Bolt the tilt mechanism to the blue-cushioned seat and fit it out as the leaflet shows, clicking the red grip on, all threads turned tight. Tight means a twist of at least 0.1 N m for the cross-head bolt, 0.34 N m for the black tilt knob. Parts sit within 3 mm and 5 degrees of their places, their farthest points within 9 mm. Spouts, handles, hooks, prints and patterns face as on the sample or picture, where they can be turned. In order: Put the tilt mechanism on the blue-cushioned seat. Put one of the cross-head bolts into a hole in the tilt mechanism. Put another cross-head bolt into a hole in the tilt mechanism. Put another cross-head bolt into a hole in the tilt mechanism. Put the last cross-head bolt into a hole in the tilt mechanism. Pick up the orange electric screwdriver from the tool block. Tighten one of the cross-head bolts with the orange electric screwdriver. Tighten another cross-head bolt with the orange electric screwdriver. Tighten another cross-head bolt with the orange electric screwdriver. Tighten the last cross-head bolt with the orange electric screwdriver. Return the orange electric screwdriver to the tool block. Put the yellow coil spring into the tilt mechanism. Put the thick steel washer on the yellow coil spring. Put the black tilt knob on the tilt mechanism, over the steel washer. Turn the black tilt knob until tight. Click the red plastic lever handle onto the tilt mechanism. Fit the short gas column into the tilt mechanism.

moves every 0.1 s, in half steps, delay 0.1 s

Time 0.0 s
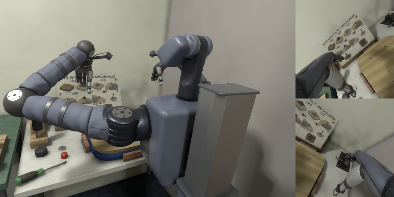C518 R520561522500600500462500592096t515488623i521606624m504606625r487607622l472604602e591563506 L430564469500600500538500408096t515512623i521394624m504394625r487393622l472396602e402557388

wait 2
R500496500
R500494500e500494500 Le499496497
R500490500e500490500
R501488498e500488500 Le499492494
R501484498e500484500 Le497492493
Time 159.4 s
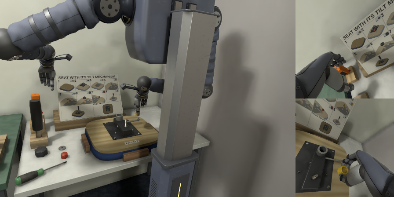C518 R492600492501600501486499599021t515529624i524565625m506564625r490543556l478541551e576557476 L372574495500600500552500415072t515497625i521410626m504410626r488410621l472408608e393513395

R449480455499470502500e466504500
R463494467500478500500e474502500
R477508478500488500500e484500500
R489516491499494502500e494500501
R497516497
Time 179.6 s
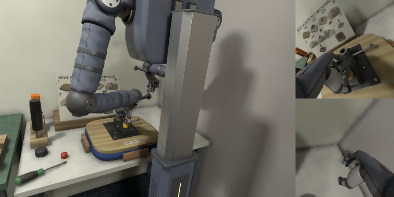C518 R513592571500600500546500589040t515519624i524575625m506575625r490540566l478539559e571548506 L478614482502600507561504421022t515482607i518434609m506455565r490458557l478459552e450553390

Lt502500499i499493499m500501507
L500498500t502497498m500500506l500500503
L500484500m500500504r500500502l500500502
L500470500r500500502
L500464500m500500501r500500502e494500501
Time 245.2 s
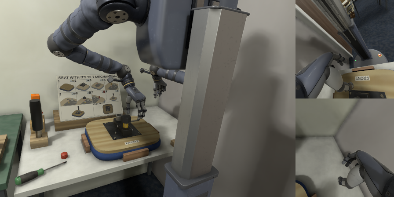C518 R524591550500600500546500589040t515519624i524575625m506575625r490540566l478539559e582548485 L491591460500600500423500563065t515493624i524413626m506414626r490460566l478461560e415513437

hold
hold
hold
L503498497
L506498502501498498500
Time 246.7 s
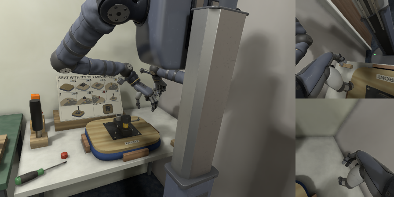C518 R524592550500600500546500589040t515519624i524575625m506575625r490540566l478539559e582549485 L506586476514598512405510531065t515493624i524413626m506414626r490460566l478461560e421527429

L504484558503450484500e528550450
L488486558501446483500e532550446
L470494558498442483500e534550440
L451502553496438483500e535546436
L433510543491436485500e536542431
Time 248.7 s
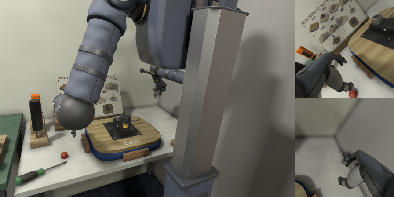C518 R524592550500600500546500589040t515519624i524575625m506575625r490540566l478539559e582548485 L417617451503600505528504404065t515493624i524413626m506414626r490460566l478461560e457549359

L467508446491484505500
L478506464495490503500
L490502484
L497500495
L500500500499500502500
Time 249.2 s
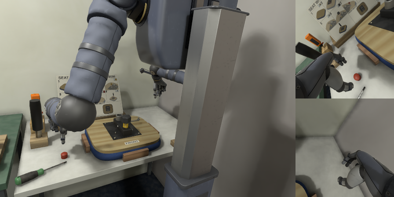C518 R524592550500600500546500589040t515519624i524575625m506575625r490540566l478539559e582548485 L410618440500600500538500408065t515493624i524413626m506414626r490460566l478461560e459547354

hold
hold
L500508500t500493500i500506500m500505500
L500520500t500489500i500510500
L500534500t500495500m500505500
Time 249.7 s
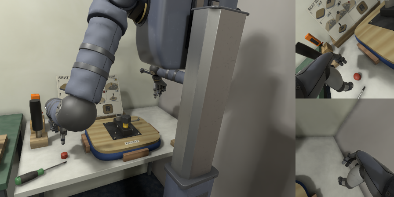C518 R524592550500600500546500589040t515519624i524575625m506575625r490540566l478539559e582548485 L409620440500600500538500408059t515490624i524416626m506416626r490460566l478461560e460547354

L502542501t500496500m500505500
L502536501t500501500i500501500m500502500
L500522500t501492499i500504499m500504499r500500499l500499499
L500510500t500498500i500501500m500503500r500499500l500499500
Lt500493499i500504499m500505499l500500499
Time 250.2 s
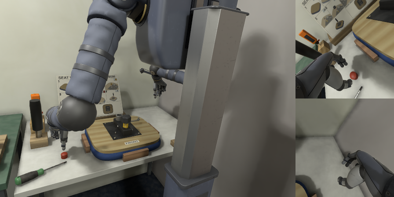C518 R524592550500600500546500589040t515519624i524575625m506575625r490540566l478539559e582548485 L410628440500600500538500408044t515482624i524425625m506422625r490460565l478461559e459549357

Lt500501500i500499500m500501500r500500501l501500500
hold
L500502500
L500510500
L498522499
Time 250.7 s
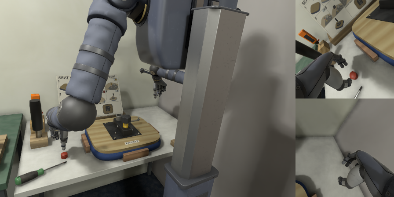C518 R524592550500600500546500589040t515519624i524575625m506575625r490540566l478539559e582548485 L410629440500600500538500408043t515482624i524424625m506424625r490460566l479461559e459549357

L498536499
L500546497
L501542498
L500532500
L500524500
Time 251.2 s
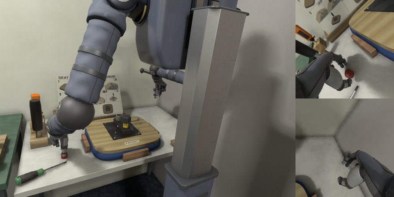C518 R524592550500600500546500589040t515519624i524575625m506575625r490540566l478539559e582548485 L409639440500600500538500408043t515482624i524424625m506424625r490460566l479461559e456550361

L498516499
L501510498
hold
L500500500
Lt500497500i500504500m500504500
Lt500496500m500505500
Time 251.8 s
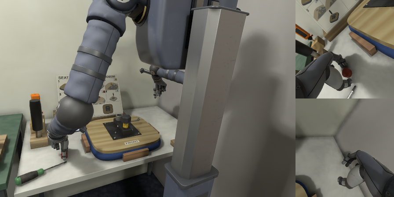C518 R524592550500600500546500589040t515519624i524575625m506575625r490540566l478539559e582548485 L409642440500600500538500408043t515482624i524424625m506424625r490460566l479461559e455550363

Li500504500
Lt500496500i500504500m500505500
Li500504500m500504500
Lt500497500i500504500m500505500
Lt499497500i500504500m500505500
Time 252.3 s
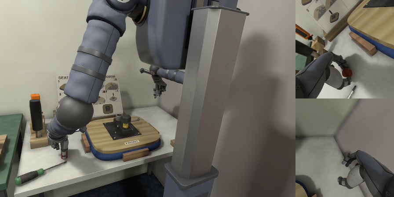C518 R524592550500600500546500589040t515519624i524575625m506575625r490540566l478539559e582548485 L409642440500600500538500408031t516477624i524431625m506431625r490460566l479461559e455550363

Lt499497500i500504500m500505500
Lt500496500i500504500m500505500
Lt500501500i500504500m500499500
Li500504500
Lt500496499i500501500m500502499
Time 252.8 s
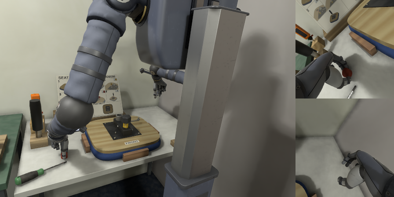C518 R524592550500600500546500589040t515519624i524575625m506575625r490540566l478539559e582548485 L409642440500600500538500408025t515476625i524436625m506435626r490460566l479461559e455550363

Lt501490498i499501499m500505498r500500498l500500499
Lm500505499r500500497l500500497
Lt501493499
Li500503499r500500497
Lt500492498i500504499m500505498r500500497l501499498
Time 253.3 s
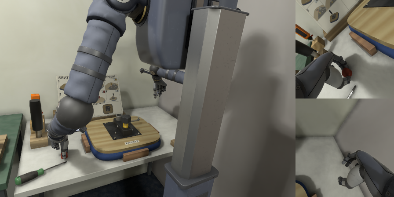C518 R524592550500600500546500589040t515519624i524575625m506575625r490540566l478539559e582548485 L409642440500600500538500408024t516474624i523435625m506435625r490460564l479461557e455550363

Ll501499498
Lr500500497l500499498
L500498500l500500498
L500490500t499492499r500499497l500500498e507502498
L500476503e512500492
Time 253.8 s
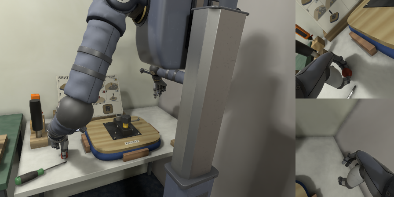C518 R524592550500600500546500589040t515519624i524575625m506575625r490540566l478539559e582549485 L409642440500600500538500408023t516474624i524436625m507436625r490460560l479460554e456550362

L507452514500502500500e517500488
L512430526t500492498r500499498l500499499e523500491
L521420543500502500500e526506500
L528420557500504500500l500499499e524510515
L537430572500506500500t501491498m499505498r499499499l500499499
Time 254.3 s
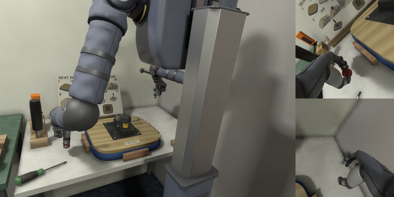C518 R524592550500600500546500589040t515519624i524575625m506575625r490540566l478539559e582548485 L412627445500600500537500407023t515474624i524436625m507436625r490459557l479459552e461551361

L543444580500506500500
L551460583500506500500r499499499
L558470587501506498500e502516551
L562476585501506498500e486510545
L563480581500508500500t500490498i499504499m500506498r500499500e483508546
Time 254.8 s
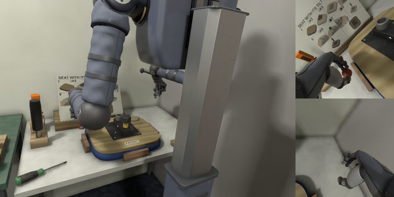C518 R524592550500600500546500589040t515519624i524575625m506575625r490540566l478539559e582548485 L425613467500600500532500405023t515474624i524436625m506436625r490458556l478458551e465555373

L568480577500508500500e485506547
L571480574500506500500e485506547
L575480570500506500500t500490498e478502549
L579478568501508498500e482500550
L580478563501508498500e482500553
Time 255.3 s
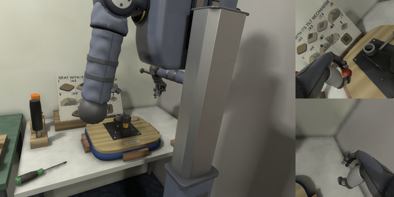C518 R524592550500600500546500589040t515519624i524575625m506575625r490540566l478539559e582549485 L444608488500600500526500403023t515474624i523436625m506436625r490457556l478458551e460557386

L584480559500506500500t500489497e477496556
L588480554500506500500e474492559
L590478551501508498500e479490563
L593480548501508498500t499490498e488490565
L594480544500506500500e515494564
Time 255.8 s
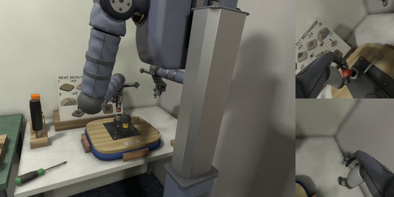C518 R524592550500600500546500589040t515519624i524575625m506575625r490540566l478539559e582548485 L468602505500600500519500402022t515473624i523436625m506436625r490457556l478458551e455556402

L595488539498506499500e542498556
L591498534501506498500e553500546
L575518526501504498500
L554538516500504500500
L528550507
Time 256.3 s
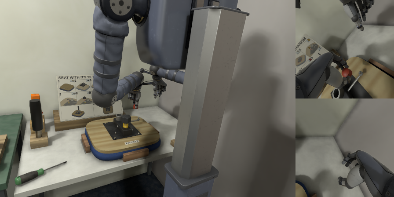C518 R524592550500600500546500589040t515519624i524575625m506575625r490540566l478539559e582549485 L492601515500600500514500401022t515474624i523436625m506436625r490457556l478458551e464555416

L510552503
L503540500
L501524498
L498512499
hold
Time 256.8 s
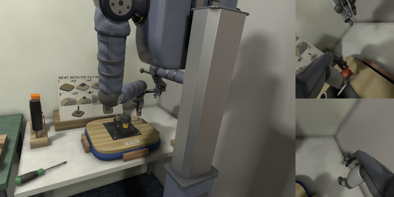C518 R524592550500600500546500589040t515519624i524575625m506575625r490540566l478539559e582549485 L496613516500600500513500401022t514474624i523436625m506436625r490457556l478458551e469555417

hold
L500498500
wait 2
L503506500
L504510498
L504512498e495498503
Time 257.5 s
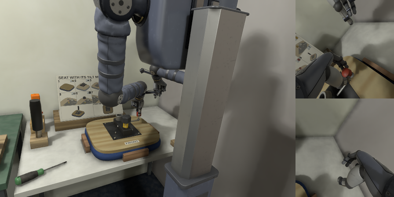C518 R524592550500600500546500589040t515519624i524575625m506575625r490540566l478539559e582549485 L496613516500600500513500401022t514474624i523436625m506436625r490457556l478458551e469555417

L501510498e488496508
L497510500e486496507
L499512502e489498507
L498516499e496498505
L497518497e499500502
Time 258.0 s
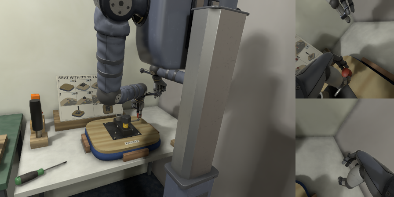C518 R524592550500600500546500589040t515519624i524575625m506575625r490540566l478539559e582549485 L497616516500600501513501401022t515474624i523437625m506436625r490457556l478458551e467554419

L497518497
hold
hold
hold
L494500498
